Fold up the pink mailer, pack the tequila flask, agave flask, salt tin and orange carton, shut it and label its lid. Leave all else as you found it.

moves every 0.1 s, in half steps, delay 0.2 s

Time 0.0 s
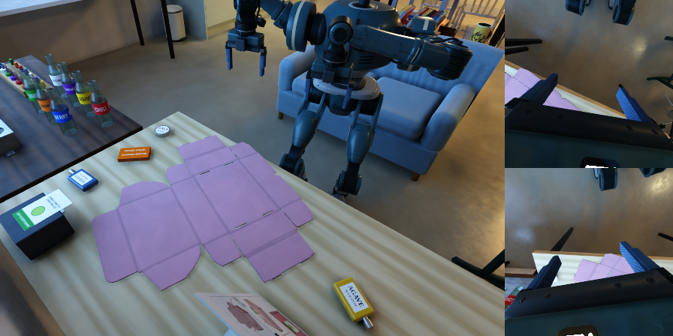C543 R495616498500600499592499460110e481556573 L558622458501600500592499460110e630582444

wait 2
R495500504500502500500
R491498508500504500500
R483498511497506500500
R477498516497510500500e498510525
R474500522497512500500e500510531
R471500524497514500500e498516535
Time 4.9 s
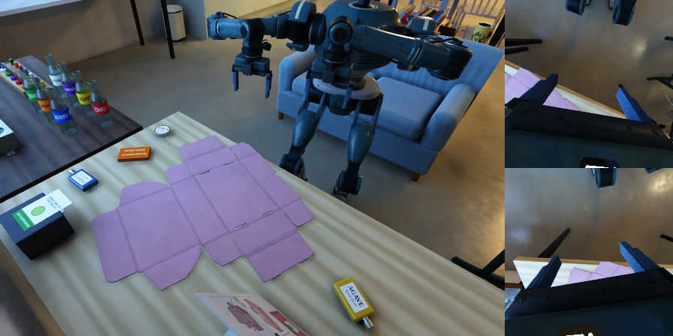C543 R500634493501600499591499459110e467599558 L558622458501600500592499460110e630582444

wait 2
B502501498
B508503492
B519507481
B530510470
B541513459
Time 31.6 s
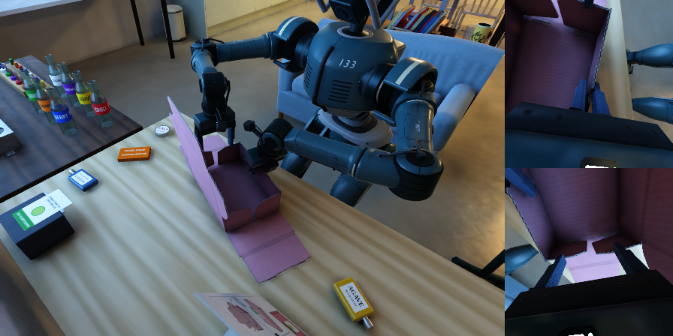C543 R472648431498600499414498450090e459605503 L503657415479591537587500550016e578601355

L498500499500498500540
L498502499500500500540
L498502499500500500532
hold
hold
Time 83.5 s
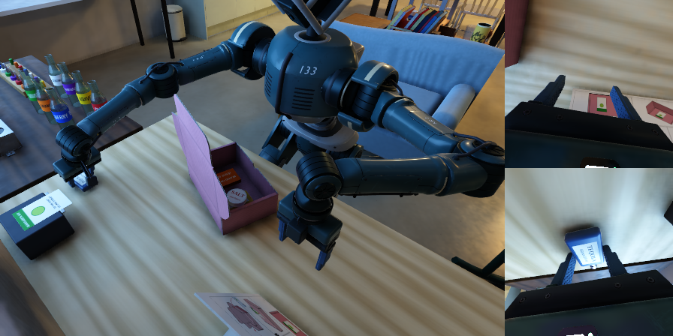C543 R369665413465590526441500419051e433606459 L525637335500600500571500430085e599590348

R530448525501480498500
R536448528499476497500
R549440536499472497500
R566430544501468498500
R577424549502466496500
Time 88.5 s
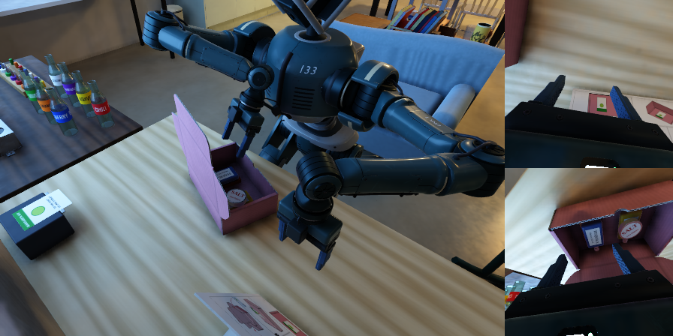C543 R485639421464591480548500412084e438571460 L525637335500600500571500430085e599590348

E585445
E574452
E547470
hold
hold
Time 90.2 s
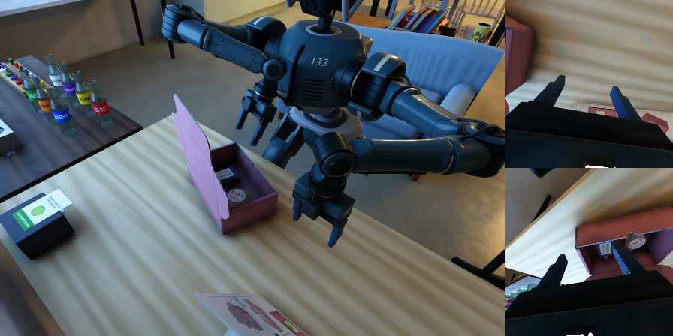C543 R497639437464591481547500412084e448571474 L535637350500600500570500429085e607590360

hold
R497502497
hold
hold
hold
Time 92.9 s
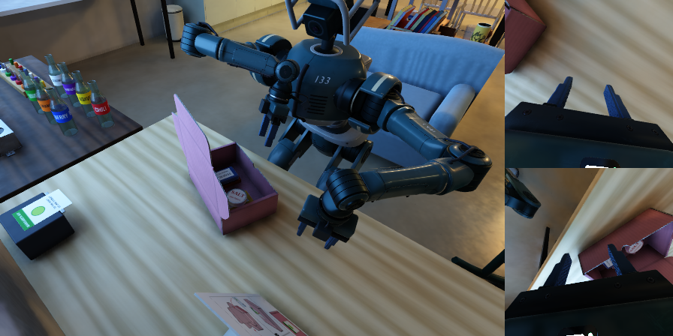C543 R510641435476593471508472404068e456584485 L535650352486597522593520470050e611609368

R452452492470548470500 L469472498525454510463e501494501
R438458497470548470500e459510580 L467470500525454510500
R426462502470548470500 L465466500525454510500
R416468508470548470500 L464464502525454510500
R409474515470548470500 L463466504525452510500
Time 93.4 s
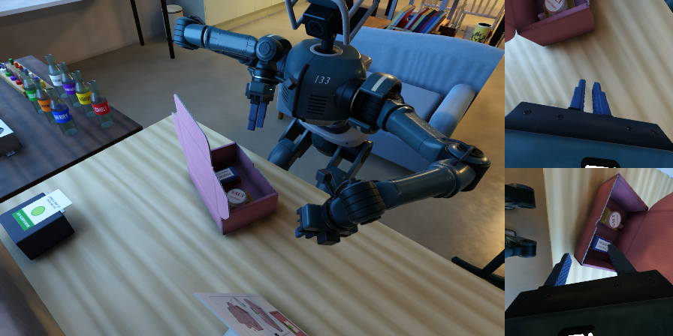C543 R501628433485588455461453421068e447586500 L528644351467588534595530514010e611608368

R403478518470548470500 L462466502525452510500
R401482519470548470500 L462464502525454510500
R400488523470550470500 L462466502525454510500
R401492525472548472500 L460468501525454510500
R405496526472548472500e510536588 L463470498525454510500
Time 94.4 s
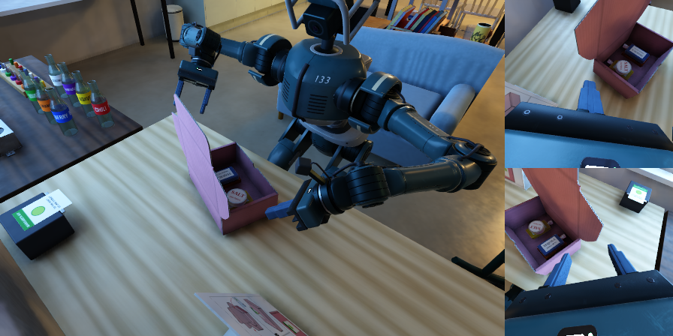C543 R449621444472563427404480520068e443609554 L506626351425563521536512592000e615607369

R475512514485526484500 L479492492514474506500
hold
R500500500
hold
hold
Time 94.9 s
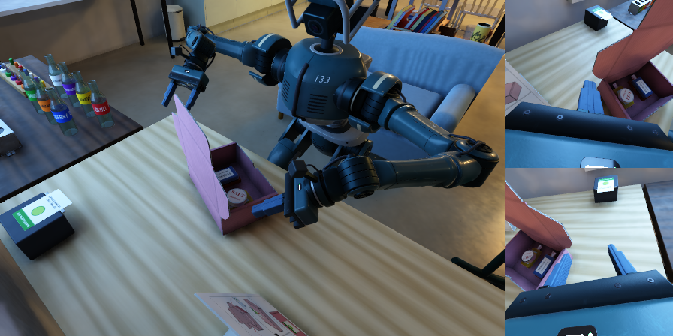C543 R441623448463557427411500545068e445611559 L501623349418557509512501599000e615606369

hold
R499500499
L500502497
hold
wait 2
R464500466 L450500489501500499500
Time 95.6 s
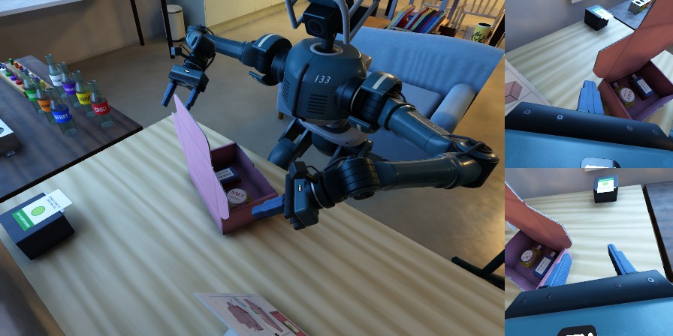C543 R441623448463557427411499545068e445611559 L501623349418557509512501599000e615606369

R434502433500502497500 L405500481503500497500
R455506438 L419504497e425480492
R499500463500500500500 L468498518500500500500e476486500
R529494487497496503500 L508492530499502501500
R540498499496490501500 L524498532500504500500
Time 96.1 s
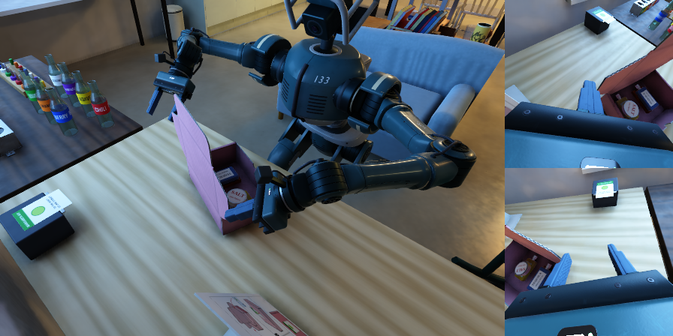C543 R432624437463558427411501545068e441611550 L486623348419558510512499599000e601604367

R548500497491480502500e506500519 L526500541500510500500
R552500483487472504500 L520500552500516500500
R552500472486466505500 L508500557501518501500
R546504467486466502500 L500502551501518499500
R540504464486466502500 L493500546501518499500
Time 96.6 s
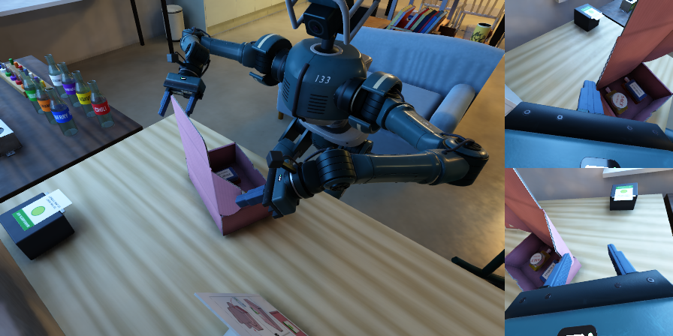C543 R443623435474551418405500531068e441611551 L493623358420558516519500598000e608604368

R533502459486466502500 L485500543500518500500
R531502456484468501500 L478502536501518501500
R528502453486468499500 L477502526501516501500
R529502452486468499500 L481502517500510500500
R525502453486468499500 L487500509
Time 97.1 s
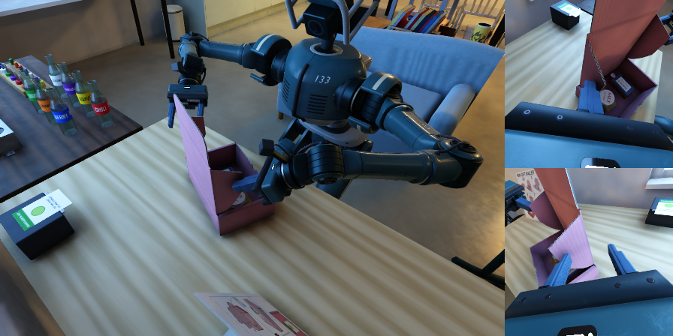C543 R452623424501539408400501500068e440615549 L490623368423557528534500594000e605605367

R515504451486468496500 L493500504
R504502453486470496500
R499500472490482498500e496522469
R499500490
hold
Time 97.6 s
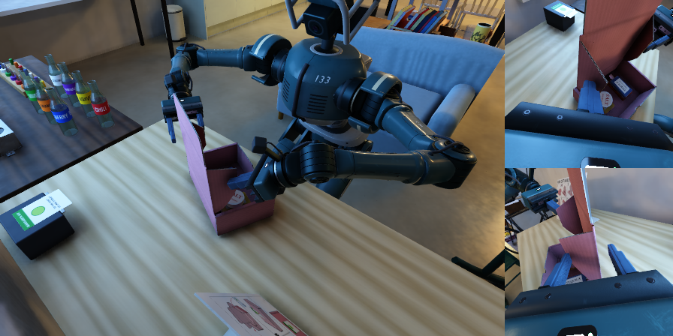C543 R456624412528527408404501471068e438621537 L487623370424558530537500593000e602605367

hold
R502500493496488498460
R505500488492478497460
R505502485489474494460
R505502488490478495460
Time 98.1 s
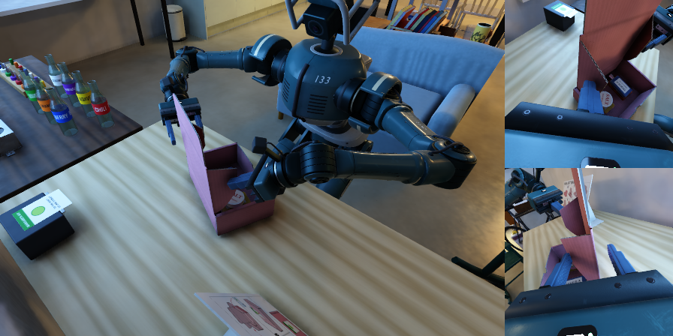C543 R457623411534524409406501465062e438623535 L487623370424558530537500593000e602605367

R502502490493488498460
R499500493497496500460
hold
R503500497
hold
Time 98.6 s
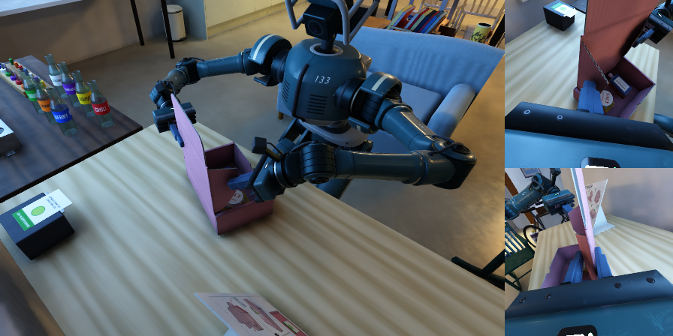C543 R457624408546517413412500453018e438632529 L487623370424558530537500593000e602605367

R504500499500500503500 L501500501
R514502506494500514500 L511504512
R525504513486500526500 L520508522
R530506516481498533500 L527512524
R530508516480498534500 L529514520
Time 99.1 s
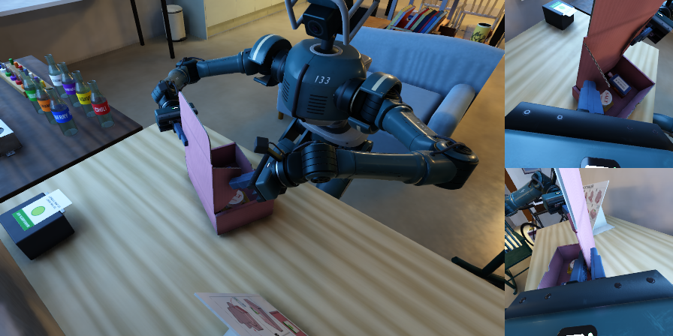C543 R458624409545517412412493453008e438632529 L489624371424558530537500593000e603605367

R529510514481498536500 L529518517
R529512514481498533500 L528520516
R528516513481498533500 L528522516
R528518513481498536500 L525524515
R526520514481498533500 L523526514
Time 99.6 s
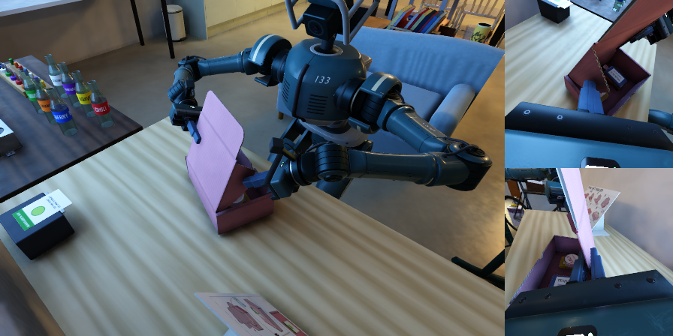C543 R467626413539515409421454458009e439633536 L498629376424558530537500593000e613608368

R525522513481498533500 L522528512e525504507
R524524511483498535500 L522532512
R521526511483500535500 L519532512
R521528511481500533500 L517536509
R517528509483498532500 L514534509
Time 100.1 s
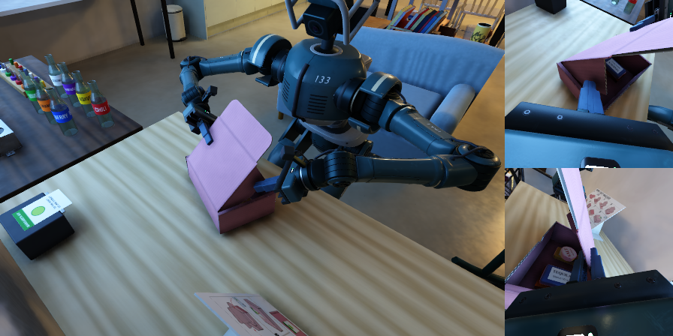C543 R472631416535512407439428467009e440635540 L503637379424558530537500593000e619610370

R511518506491498519500 L508522506
R504508502497500506500e500498503
Re499494499
hold
hold
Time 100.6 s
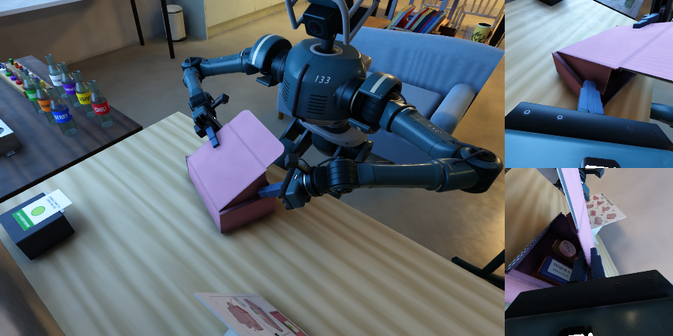C543 R475635418533509406454415475009e441636542 L506642381424558530537500593000e622612371

L525482474494508500500
L550464454486518499500
L554456470474532502500
L541454498463546501500
L530452513459552499500
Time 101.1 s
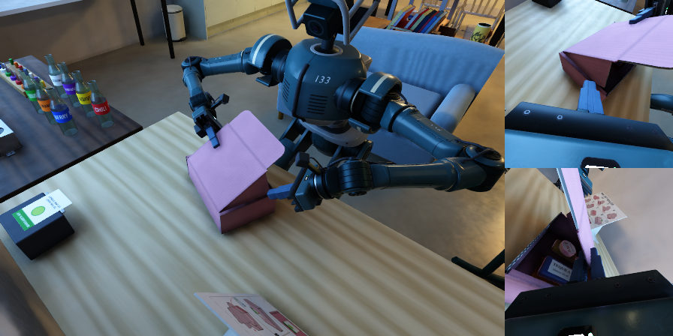C543 R475636417533510406454415474009e441636542 L513637375427560533545507589000e625612372

L523450514459552499500
L516452515459552499500
L509454516457552501500e465468491
L500456518457552501500e464464492
L496458520457552501500
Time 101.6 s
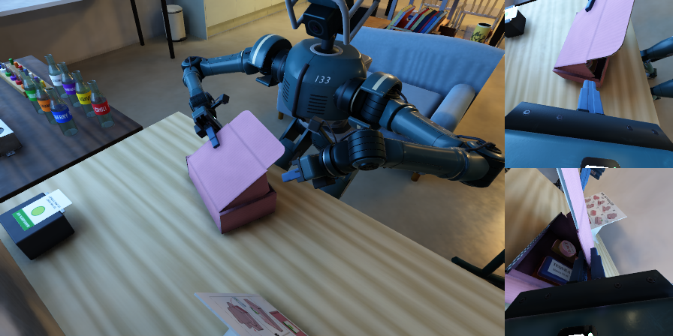C543 R475636417533510406454415475009e441636542 L520624378444573538579535550000e622608371

L490464522459550499500
L484466528460550501500
L477470531459552502500
L474474534459550502500
L468480539457550501500
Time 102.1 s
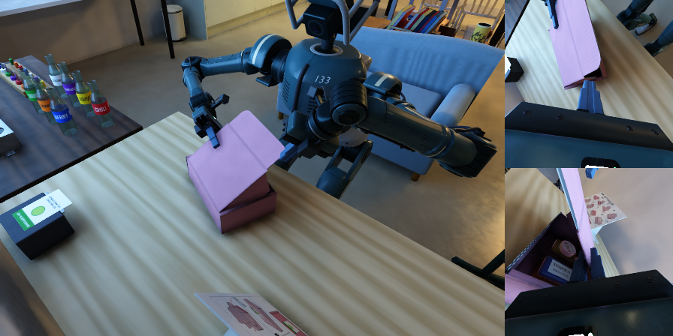C543 R475636417533510406454415475009e441636542 L517613385461587528588545484000e606597369

L462486545457552501500e440460508
L458494552460552501500
L454498560460550501500
L450506567459550502500
L447514572459550502500
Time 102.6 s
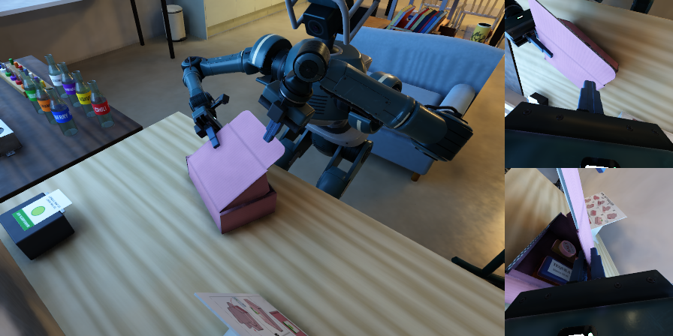C543 R475636417533510406454415475009e441636542 L508610396469594511570531435000e593589371

L445524582459552502500e421470531
L449530584462548502500e426472534
L481534563477530502500
L517536533493510501500
L529538514
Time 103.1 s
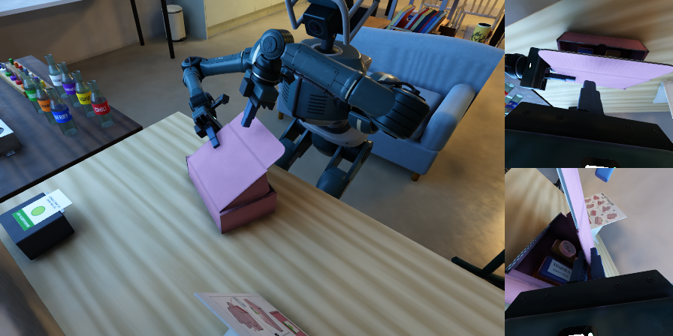C543 R475636418534510406454415475009e441636542 L495617418468594489531500405000e571581378

L518538511501498501500
L502540523498500510500
L491542535495500521500
L498552531493500525500
L509558516493502525500
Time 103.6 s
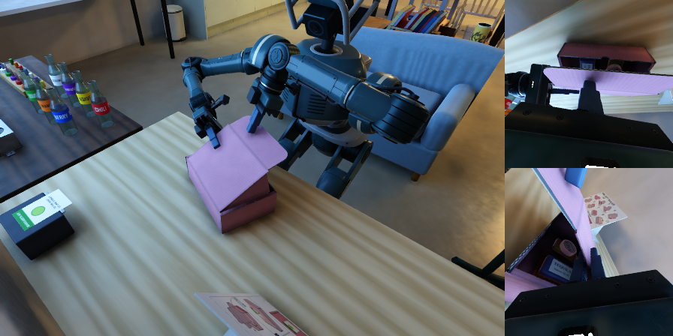C543 R475637418534511407456414474009e441637542 L498626423460590486531499405000e572584377

L501548501494502527500
L488536495495500524500
L478526490495500524500e502516493
L476520489495500524500
L478516488495500521500
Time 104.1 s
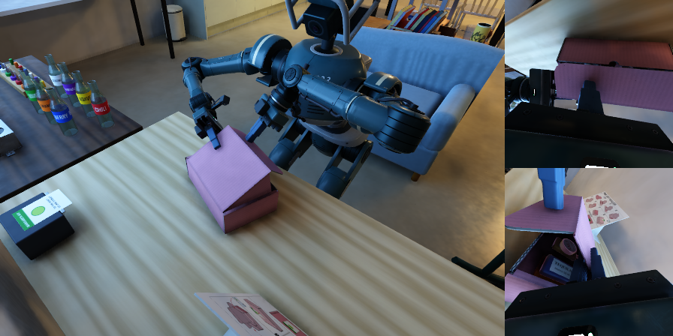C543 R475637418534511407456414474009e441637542 L497635423440578480531499405000e574588374

L476512489496500517500
L475510487
L472506484
L479504486
hold
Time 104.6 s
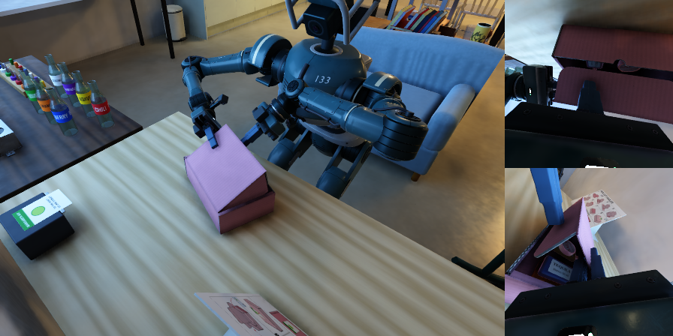C543 R474636417532510406454415475009e441635542 L492638421429567477530500405000e574592373

L495498494499498501500
hold
hold
R514506504493498507500 L499508499
R518514505489498515500 L503518500
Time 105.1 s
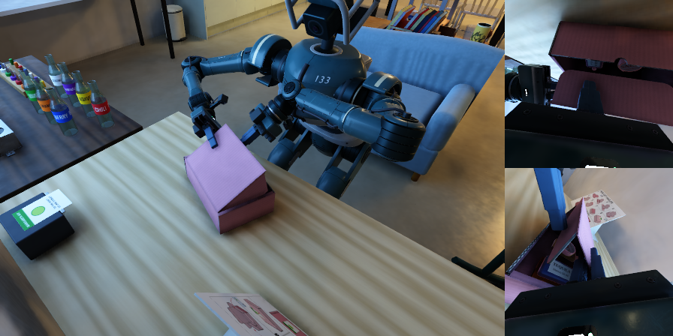C543 R474636417532510406454415475009e441636542 L490638420430567477531500405000e573592373

R518516505488496516500 L503520500
R517516504489496515500 L503520500
R517516504489496515500 L501518499
R517516504491498514500 L503516500
L517504507503498494500
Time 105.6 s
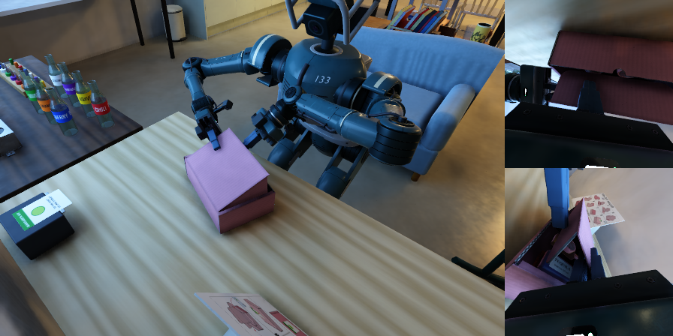C543 R475639418531507405466408482009e442637543 L492643421430567477531500405000e572594372

L529482509505498485500
R511502501499498499500 L520438487505498479500
L499404463508500476500
L479430449510500475500
L465484446508500474500
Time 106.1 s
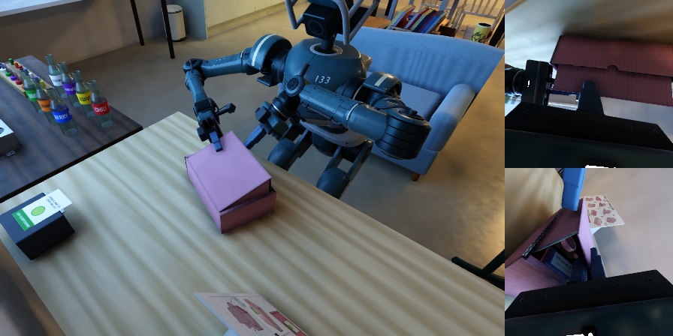C543 R476641419531507405472405484009e442639544 L496636420438576479531499405000e575591373

L464524449508500476500
L472538460505500482500
L486528478
L496510493500500497500
hold
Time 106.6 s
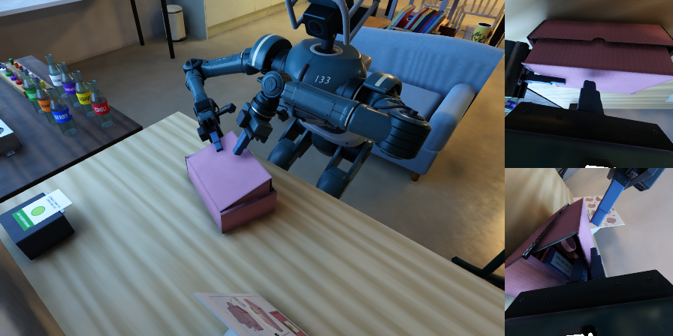C543 R477641419531507405472405484009e442639544 L489635408455588486531500405000e574591373

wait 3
L500498500
hold
L497498500
hold
L500500500
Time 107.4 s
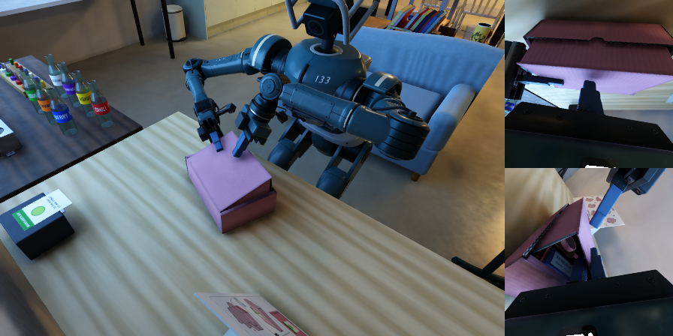C543 R477641419531507405472405484009e442639544 L489635408455588486531500405000e574591373

hold
R504502499499498499521
hold
R504500499
hold
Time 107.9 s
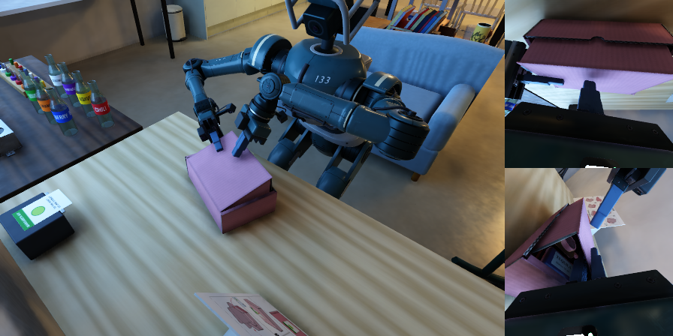C543 R477641419532507405472405484014e442639544 L489635408455588486531500405000e574591373

hold
R503504500500500497500
R500502500
R499496499
R491492508
R483492523
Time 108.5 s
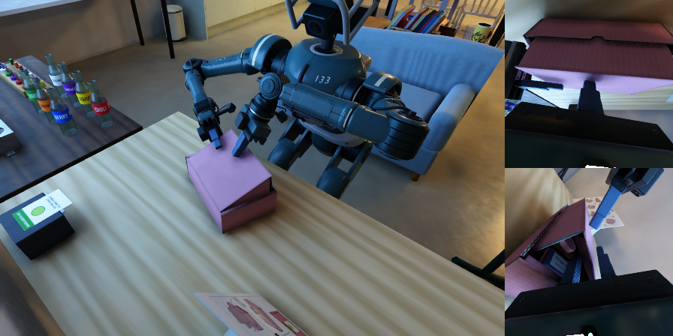C543 R477640419532506405472405485029e442639544 L489635408455588486531500405000e574591373

R477494543
R469496555
R467498562
R467502562
R476504546
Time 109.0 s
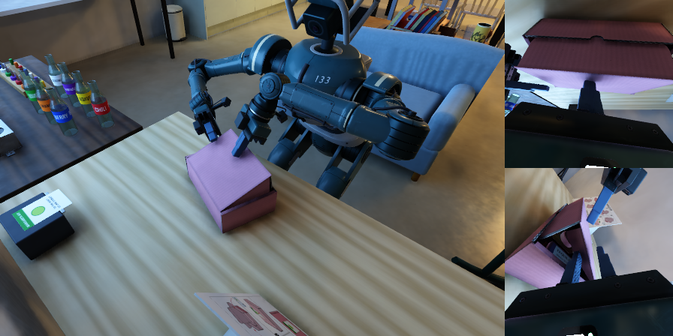C543 R472639427532506405471406485030e447642553 L489635408455588486531500405000e574591373

R489502521
R498500504
hold
hold
hold
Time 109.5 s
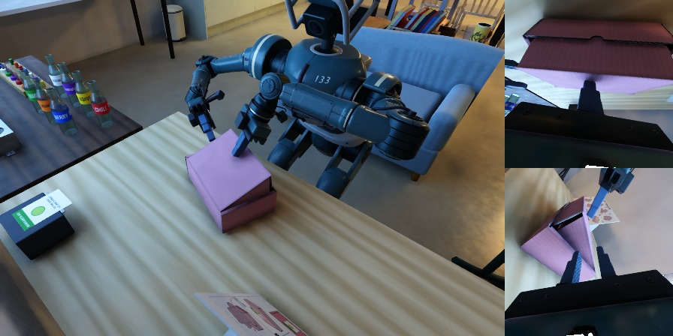C543 R467639437532506405471405485030e452643563 L489635408455588486531500405000e574591373

L498514504500498500500
L498528507500496500500
L501534507e494504500
L504534504
L504532504
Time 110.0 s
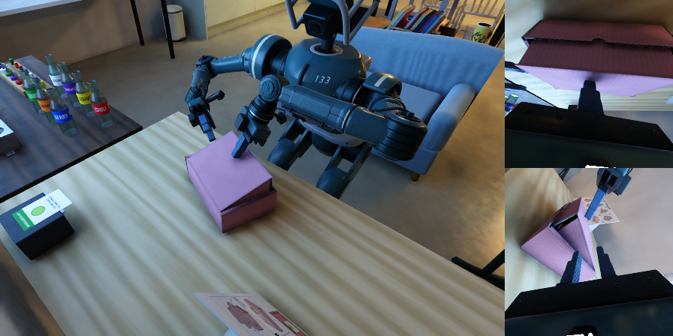C543 R467639437532506405471405485030e452643563 L488638409455588485532500405000e573592373

L503530503
L501526501
L500522500
L500516500
L500510500
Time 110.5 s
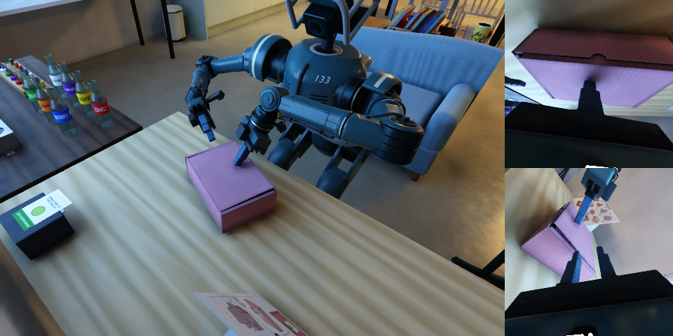C543 R467639437532506405471405485030e452643563 L489646410455588484533500405000e573594372

hold
hold
R461498465501506501496 L495460488502498493530
R421494434506514503500 L487422474506494486500
R408490424508520506500 L474432448513488472500
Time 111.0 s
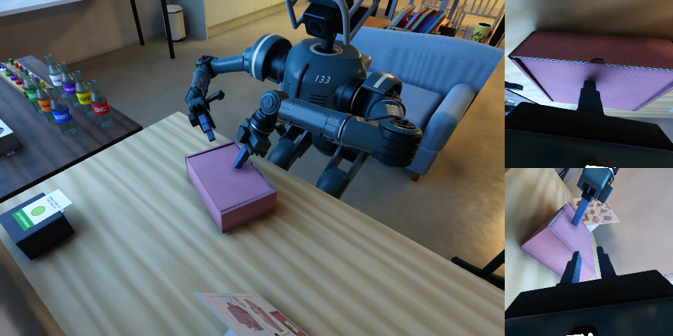C543 R466639436532506405471405485030e452643563 L489647409456589485533500405000e573595372

R410490430510524508500 L470466425518484460500
R415490442510526508500e466450450 L469484421518484457500
R422490452510526508500 L474490426515486463500
R424490458510526508500 L475490431513486467500
R419494458512530508500 L483494448511490476500
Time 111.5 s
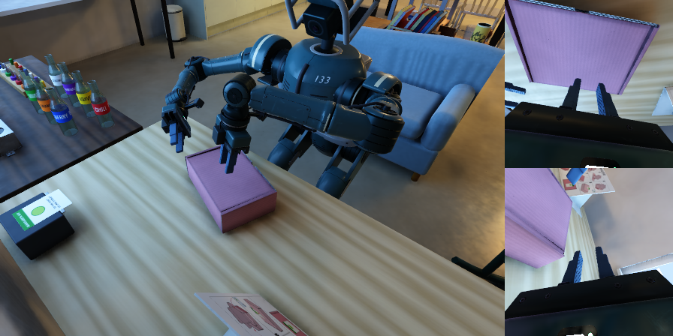C543 R443636418512514402474405483026e443638547 L482634393486599494543501410030e564591377

R404494457514538509500 L491498475
R395492455516544512500
R383496454518548514500
R378502454519552515500
R379510453518554516500
